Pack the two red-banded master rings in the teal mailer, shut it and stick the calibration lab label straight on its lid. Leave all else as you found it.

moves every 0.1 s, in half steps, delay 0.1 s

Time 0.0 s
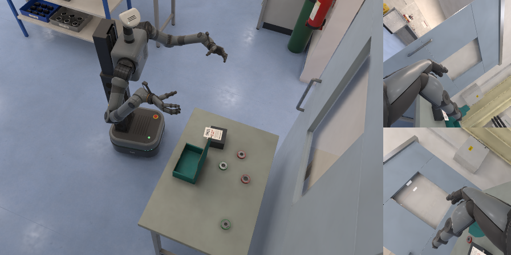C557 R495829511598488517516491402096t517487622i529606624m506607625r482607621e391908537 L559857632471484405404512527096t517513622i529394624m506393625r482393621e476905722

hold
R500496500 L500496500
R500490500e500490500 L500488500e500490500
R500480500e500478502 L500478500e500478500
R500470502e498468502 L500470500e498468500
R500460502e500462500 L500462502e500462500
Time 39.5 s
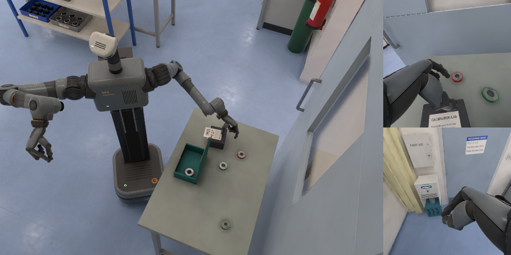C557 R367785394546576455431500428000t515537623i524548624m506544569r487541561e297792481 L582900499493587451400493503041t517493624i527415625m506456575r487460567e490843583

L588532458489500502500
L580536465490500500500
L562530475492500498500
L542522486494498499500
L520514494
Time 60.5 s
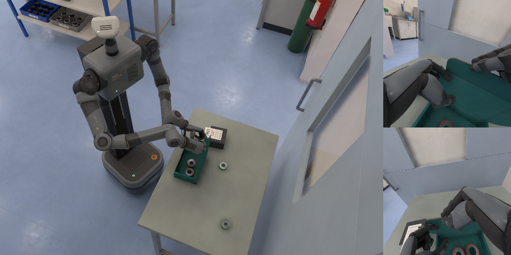C557 R534861462540571558579505440000t514536623i523546623m506544569r487541559e406839447 L532884474530564430408500461022t517480624i526427625m506456575r487460567e471870583

R509548498506500499500t501507498i500499499r500500503 L508504544e495500548
R511554498506500499500t501507498i500499499m500500501 L511506547e496498550
R513542498505500495500t501508498i500500499r500500503 L515504548e495498548
R509528498504500493500t502508498i500499499 L515500548500500500500e495496546
R502526498502500492500 L513498547e496494542
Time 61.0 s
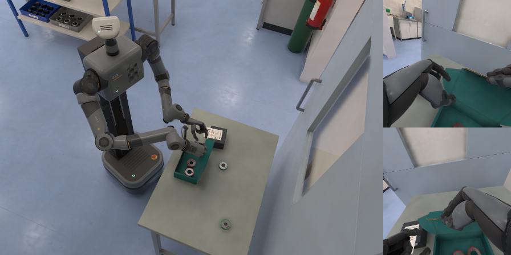C557 R537868462542570558580502440000t514537623i523543622m506544570r487540561e406841449 L534884487530565430408500461022t517480624i526426625m506456575r487460567e470870595

R500526500502500492500t504509498 L516500544500500502500e497494536
R502530500500500492500i500498499 L521504537499498504500e501494529
R502538500500500492500t503506499i500501500 L530506522498496510500
R498542502500500490500m500500499 L537508509499496516500
R496544501498500489500i500502500r500501500 L538508503499494518500
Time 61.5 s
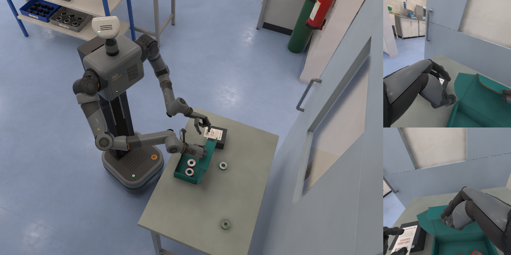C557 R537874462547567557580495440000t513536623i523543622m506544570r487540562e404845452 L539884498528565429408496460022t517480624i526426625m506456575r487460567e470869603

R496542501498500491500t503506499 L536508501498494520500
R496538501499500494500t503505499i501506502 L538510501500494520500
R498532502501500496500t502504499 L538510501500494518500
R498516502t502503499m500500501r500500501 L535508501499494516500
R496494501 L528506501499496514500
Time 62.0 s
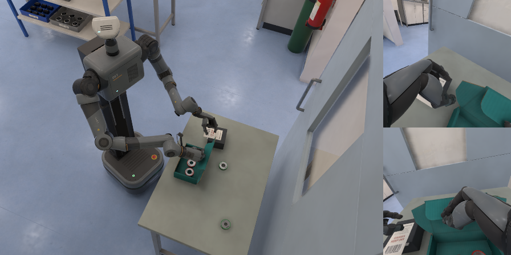C557 R536883462552565555579488440000t513538623i523546623m506544569r487541561e402851456 L549887498520568430413479455022t517480624i526426625m506456575r487460567e475869598

R492466498503500505500e491486482 L516504501
R489446496504500509500t502503499e492474470 L504502501500500502500
R486436489504500511500e493464464
R487436483504500511500e495460462
R489450482504500509500i500500499m500500499r500500499
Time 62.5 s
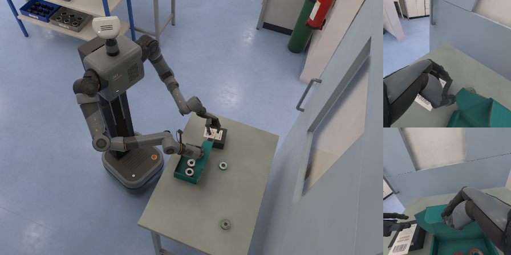C557 R533873461549567557579493440000t514537623i523546623m506544570r487541562e400847451 L553888498516569430415473454022t517480624i526426625m506456575r487460567e477868595

R493466484503500507500i500500499
R498482491501500504500i500502500
Ri500505501
hold
Ri500505501
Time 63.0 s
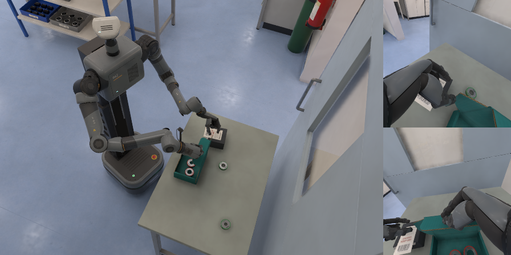C557 R531865458545568558579499439000t513537623i523546623m506544569r487541561e399841446 L553888498516569430415473454022t517480624i526426625m506456575r487460567e477868596

R500500498t501503499
R499498485502502500500t501497500i501510502m500500501r500500501
R496494469502504502500t501486501i502522504m500500504r500499504
R490492445503510505500t501479501i502528503m500500505r500499505
R486492424505516507500t501482500i502525501
R485498411507518507500t501490500i502517499m500500502r500500502
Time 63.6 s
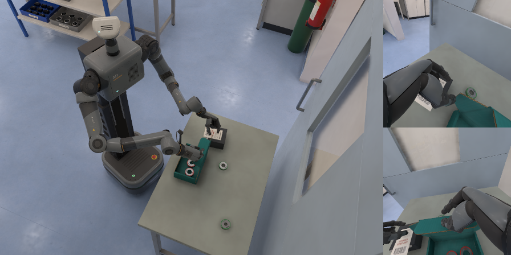C557 R530864449547568557576503435015t514523624i525567628m506544573r487540565e398839444 L553888498516569430415473454022t517480624i526426625m506456575r487460567e477868596

R484504407508522510500t501497500i500505498m500500501
R481520409508524512500t501500500
R480534415508526512500t501501500i500497499e499494496
R482552423510528512500e504500501
R486564434510528512500e513508509
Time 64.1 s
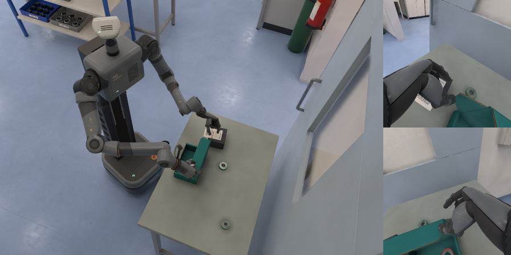C557 R526868427551568552561514422025t516518623i526575626m506544575r487540566e397836442 L553888498516569430415473454022t517480624i526426625m506456575r487460567e477868596

R492570446508526512500t500501500e520512514
R497568455506524511500t501501500i500499499
R500552467505518507500
R502534480503510505500
R500516490
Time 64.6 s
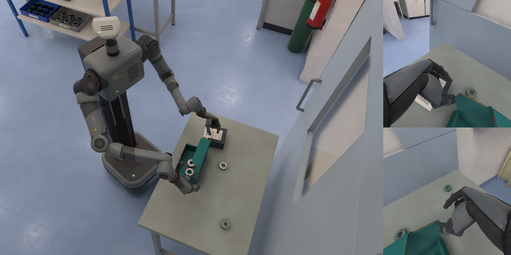C557 R524885412556569546541526412023t517519623i526573625m506544575r487540566e403839445 L553888498516569430415473454022t517480624i526426625m506456575r487460567e477868595

R500504498500502500500
hold
hold
R502502513t500502500i500498500 L498502489t500497500i500502500
R502504523t500504500i500496500 L496506479t500494500i500504500
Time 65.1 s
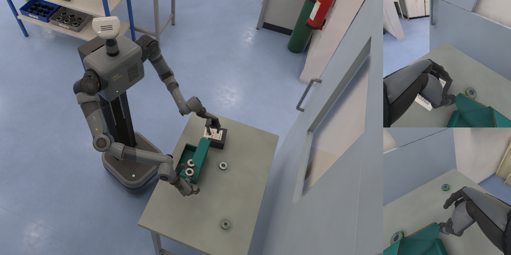C557 R525887410556569546538527412023t517519623i526573625m506544575r487540566e404839446 L553888498516569430415473454022t517480624i526426625m506456575r487460567e477868595

R504506529t500504500 L493506472e508498479
R506506534t500504500i500496500 L490504467t500495500i500504500e509498477
R508504532t500504500i500496500 L489502471t500496500i500504500e504500478
R509500526 L492500478t500496500i500504500e502500480
R505500517t500504500i500496500 L495500485t500496500i500504500e500500488
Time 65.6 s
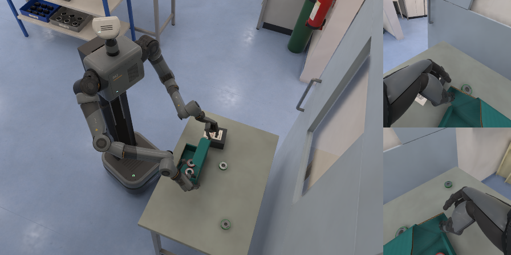C557 R526889418556569546538527412016t517524623i525568625m506544575r487540566e403842448 L551889491516569430415473454013t517473624i525432625m506456575r487460567e478868590

R502500511t500504500i500496500 L496500491t500496500i500504500e502500492
R501500504t500504500 Lt500496500i500504500
Rt500504500i500496500 Lt500496500i500504500
Rt500504500i500496500 Lt500501500i500505500
Rt500504500i500496500 Lt500501500i500505500
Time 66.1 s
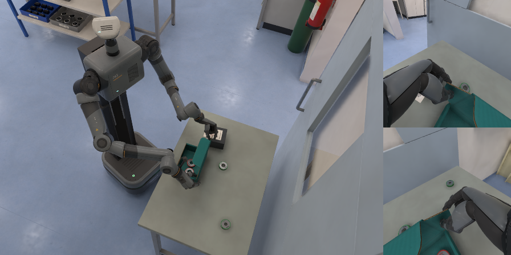C557 R527889421556569546538527412008t517529623i525563625m506544575r487540566e404842448 L550889489516569430415473454005t517468624i525438625m506456575r487460567e478868589

Rt500504500i500496500 Li500505500
Rt500504500i500496500 L500500500500498502500i500505500
R496500501500506500500t500499500i500496500 L496500501500492502500i500505500
R493500503504514499500i500496500 L492498500498486502500i500505500
R491500506506522499500i500496500 L485500501493478503500t500498500i500503500
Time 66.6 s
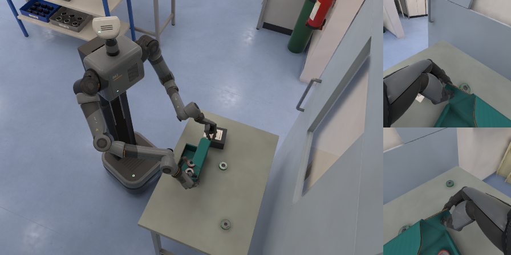C557 R527889421557569545537527411001t517533624i524557625m506544575r487540566e403843449 L550889489518569430417473452002t517469624i524445625m506456575r487460567e477869588

R488500510507528497500i500495500 L481500502491472502500t500491498i499507497m500500498r500500499
R486502511509532498500t500501500i500498500 L479502502491470504500t501484495i499514493m500500497r500500497e487504485
R487500514509532498500t501510497i499492496m500500499r500500499 L480502500491470504500t503477491i498520489e504498491
R489500516509530496500t502519494i499484492m500500497r500500497 L482500499491470502500t504478491i498519489m500500497r500500497e508496489
R488500518509530496500t503524491i498479488 L480500496491470502500i499518490m500500497r500500497e505498483
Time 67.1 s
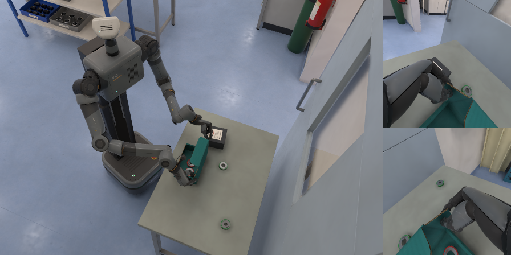C557 R523889422568565534513534407000t516532623i524554625m506544575r487540566e399850454 L545889489533564431432466435000t515464623i524450623m506456573r487460565e473870584

R486500520509530496500t504521492i498482490m500500497r500500497 L477500493491470502500t506481493m500500497r500500497e493500474
R486500522507530495500m500500497r500500497 L473500491491470502500m500500497r500500497e482502468
R487500526507524495500t506517494m500500497r500500497 L474500487494474501500m500500497r500500497
R490498529505518497500m500500497r500500497 L475500483494482501500
R497498526502510498500t506514495i498482491m500500497r500500497 L479498484496490501500t507484494i499519490m500500497r500499497
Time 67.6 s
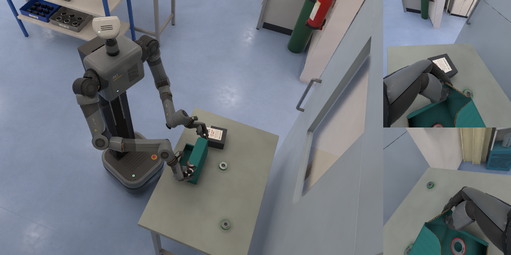C557 R520889427578560519490542410000t514540621i524550623m506544570r487540562e397857461 L540889488550560438453459422000t514460621i524450623m506456568r487460560e471870578

R500498522500504498500 L486498487
R503498517m500500497r500501498
L495498495m500499498r500499499
hold
Rt505515494m500501498r500501499
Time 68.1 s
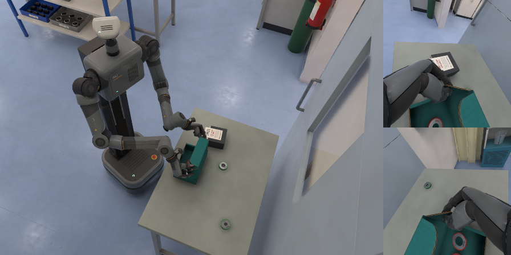C557 R519889430580559515485543411000t515539622i524550623m506544566r487541558e396859463 L537889486553559439457457421000t515461622i524450623m506456565r487459557e469870575

Lm500500499r500499499
Rt504512495i499486493 Lt504487495i499514493
R501498506500496500500t501504499i499495498m500499501 L499498496500504500500t502496499i500505498
R500498508500494502500t500499500i500501500r500499501 L497498495500506500500t500501500i500499500m500500501r500501501
R502498509498490502500t500499500i500501500 L497498495502510498500t500501500i500499500r500501501
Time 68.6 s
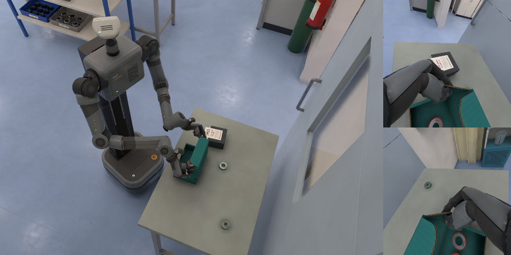C557 R519889430579559515486543411000t515538622i524551623m506544564r487542557e396859463 L537889486553559439456457421000t515462622i524450623m506455564r486457556e469870575

R500498508498488502500t500498500i500501500 L495498495504514499500t500502500i500499500
R500498512497484504500t500497500i500501499 L493498495504516501500t500503500i500499499
R499498514495482503500t500494500i500505499m500500502r500500501 L491498492506520499500t500506500i500494499m500500501r500500501
R497498514493478503500t501487501i501513500m500500505r500499504e485490481 L489498492506522499500t501512501i501486500m500501505r500501505
R497498518493476503500t501484501i502519499m500500506r500499506e484488478 L488498489506524499500t501516501i502480500m500500506r500502506
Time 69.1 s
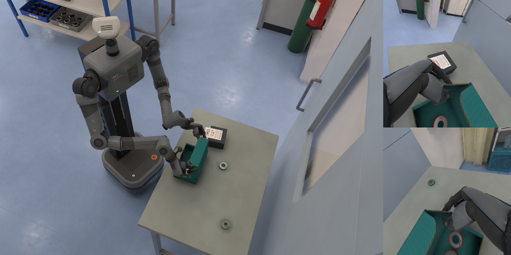C557 R518888432576561523496539408001t515534622i525559624m506544566r487541559e394858461 L535889485545561435445461426001t515466622i525441624m506455565r487458558e470870578

R495498517493474503500t501488501i502518499m500500506r500499506 L486498489509526498500t501512501i502481499m500500506r500501506
R495498517493474503500i501513499m500500505r500500505 L486496489509526498500i501487499m500500506r500500505
R497498518493474503500 L488498487506526499500e517496518
R497498516493474503500i500501501m500500502 L488498487507526497500
R499498516493474503500i500496501 L488498487507524497500i500504501r500500501
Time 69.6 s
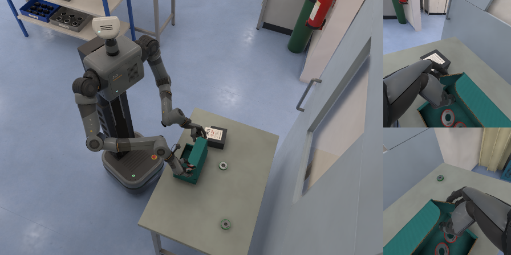C557 R516887437567565535517532407027t516520623i527584623m506543574r487540566e390855456 L531888482530565430428467439027t516480623i527416623m506456574r487460566e473870582

R499498516493474503500i499492501 L491498486507524497500i499507501
R501498515495476503500t501499500i499489501 L492498486507524497500i499510501
R502498511496480501500i499488501 L496498489504520499500i499511501
R501498506498486500500i499488500 L497496493502514498500i499511500
R498498502498492500500i499487499 L498496502500508498500i499511500
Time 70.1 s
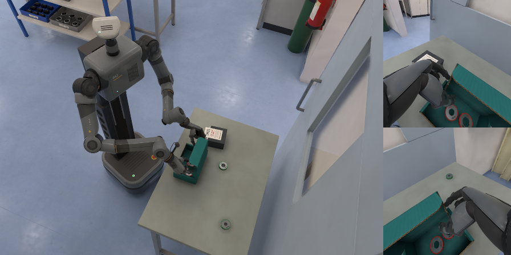C557 R516887440558569544535527410026t517519623i527581625m506543574r487540566e388851452 L529888479517569430417473452025t516480623i527420625m506456574r487460566e476869585

R492498486i499487499 L504496519500504500500i499511499
R488498465500498500500i499489499 L513498537i499510499e505498538
R490498447500496500500i499493499 L525498548500504500500
R497498444498494500500e501472476 L534500547500506498500
R497498453492486498500i500500499 L526502544504514493500i500499500
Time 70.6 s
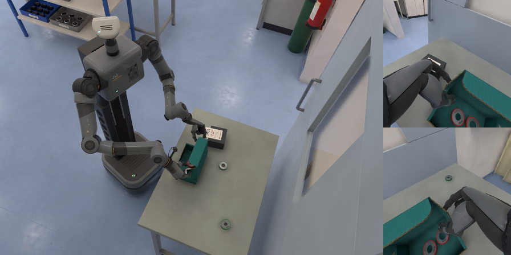C557 R514887432556569545539526412020t517519623i525567624m506543574r487540566e387848449 L532887487515570430414473456019t516480623i525432624m506456574r487460566e478868592

R492498468488476498500i501505501 L512500535508524489500i500495500
R490498476486470497500i501506501 L509498528510530490500
R494498476484468497500 L511498525511532488500i500496500
R503498476484468497500i500503500 L519496520511532488500e534470545
R511500474484468497500 L528494514511532488500e542466537
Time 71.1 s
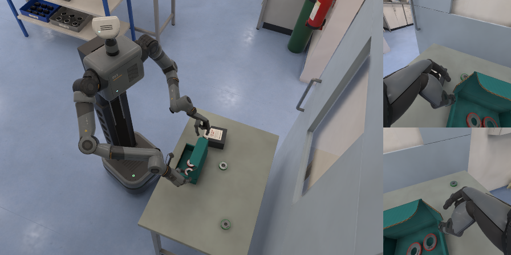C557 R512886424546574549560514421022t517519623i526572625m506543574r487540566e387839442 L536888496505574433404486477022t516480623i526428624m506456574r487460566e482864606

R518500471484466497500 L535494507511532488500e544466527
R524500470484466497500 L541492500509532487500e545464519
R532498472484468497500 L544490494509532487500
R537498479484468497500 L547490487511532488500
R545498490484466497500 L543496476511532488500
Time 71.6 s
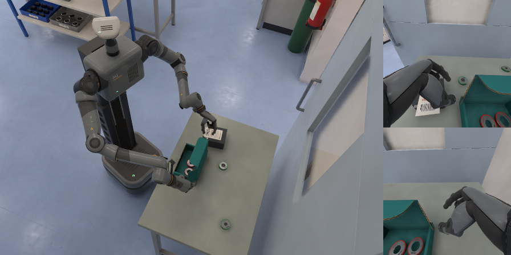C557 R518886416533580549582501442023t517519623i526573625m506543574r487540566e398831439 L546886496495581441400498507022t516480623i526427624m506456574r487460566e494854613

R548498503484468497500 L537500467508530489500
R541498518486474497500 L521506465508524491500
R528498524490482498500 L505508473505516493500
R511498516494490499500 L497504485503508494500
L495500495
